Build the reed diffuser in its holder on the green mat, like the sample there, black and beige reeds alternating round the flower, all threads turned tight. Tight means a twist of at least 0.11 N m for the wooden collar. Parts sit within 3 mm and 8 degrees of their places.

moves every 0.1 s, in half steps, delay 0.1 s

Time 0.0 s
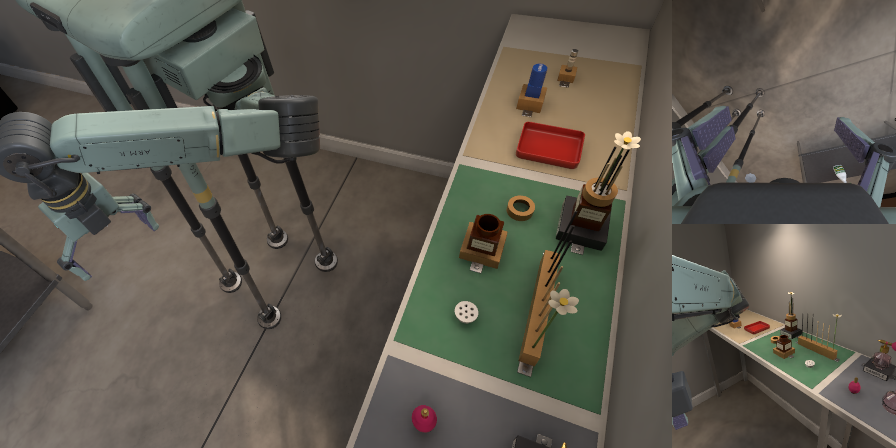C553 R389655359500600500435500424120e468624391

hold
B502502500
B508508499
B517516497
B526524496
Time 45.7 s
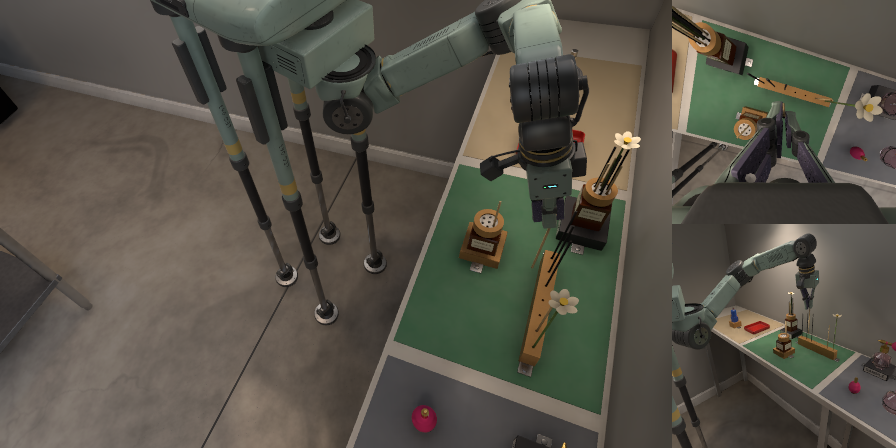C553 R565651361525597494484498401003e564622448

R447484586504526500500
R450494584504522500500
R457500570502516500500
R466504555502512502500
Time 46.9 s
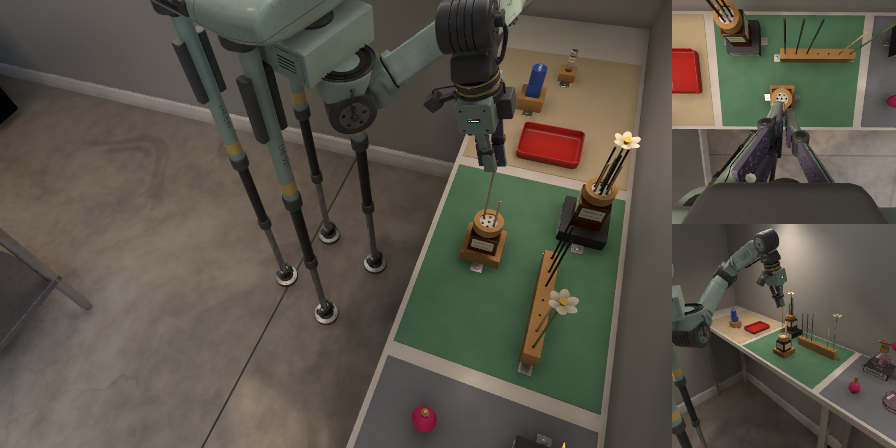C553 R549649386524596490461500408003e566625469

R500540500
R500554500
R500568500
R500576500
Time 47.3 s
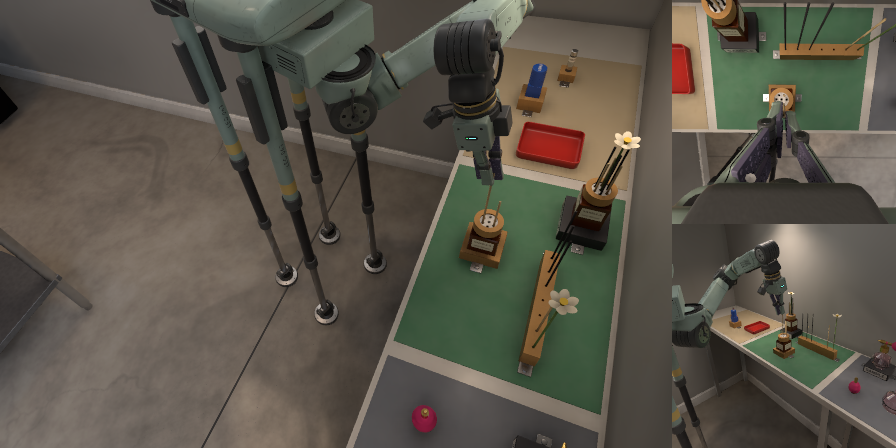C553 R549658386524596490461500408003e567628470

R500574500
R500558500
R500540500
R500518500
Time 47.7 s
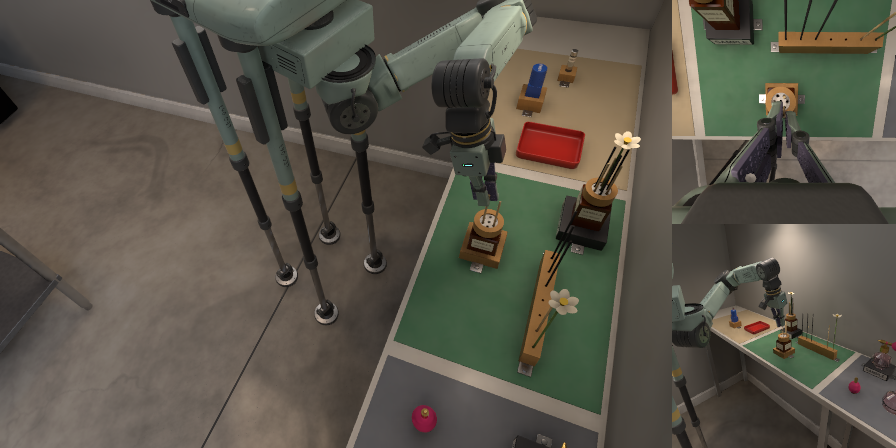C553 R549672386524596490460500408003e570635472

hold
hold
hold
R500500500500500500510
R500500500500500500508
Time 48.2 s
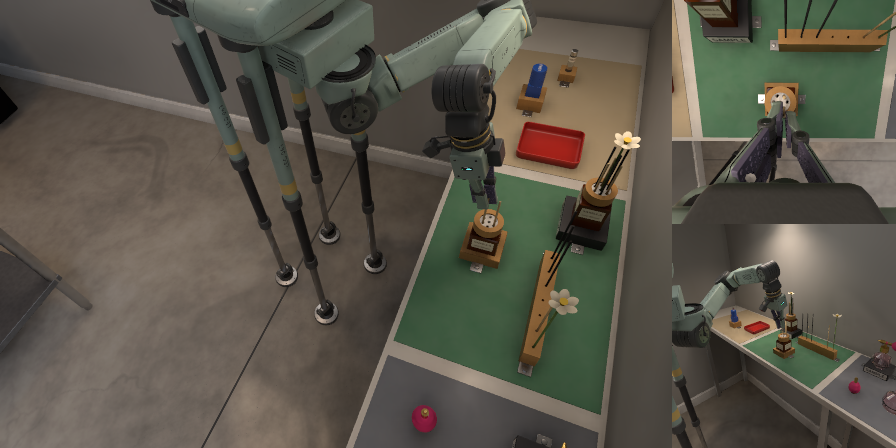C553 R549673386524597490461500408003e571636472

hold
hold
hold
hold
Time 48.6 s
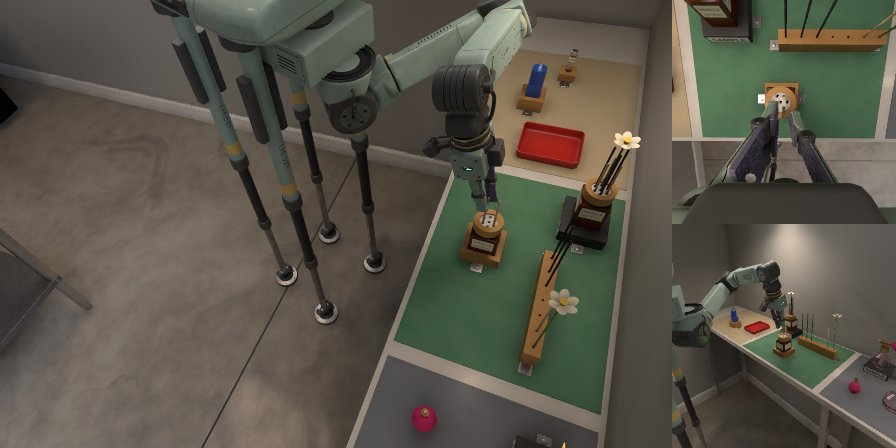C553 R549673386524597490461500408014e571636472

hold
hold
R500478500500506500500
R500458498500512500500
R503446488500518502500
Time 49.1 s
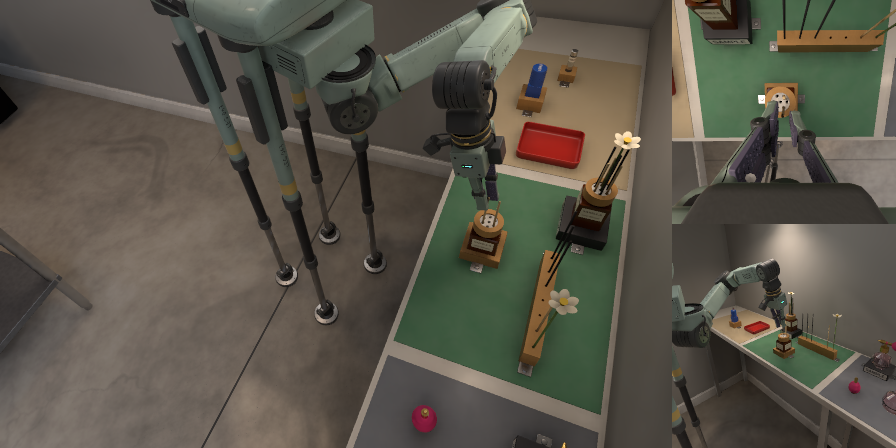C553 R549670386524596489458500409014e571635472

R508450473500522502500
R520470444500526500500
R526494422500530500500
R531512405498532500500
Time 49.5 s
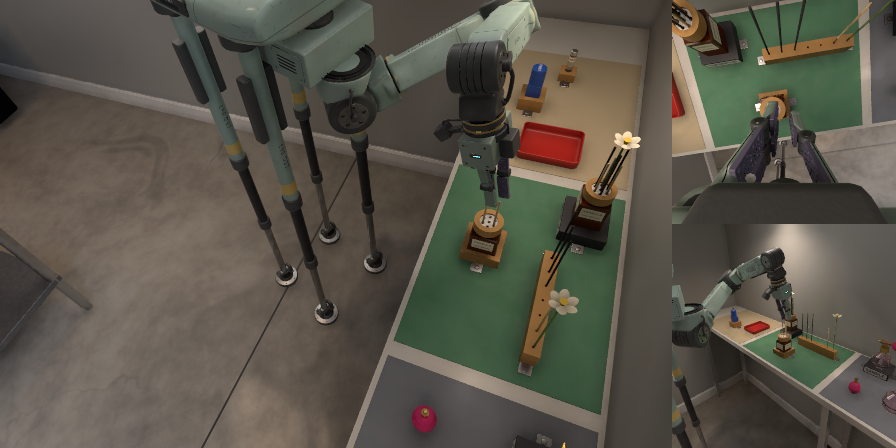C553 R552662378521597485444500417014e571634467

R534516401498532500500
R536518397498534500500
R534518397498534500500
R534520397498534500500
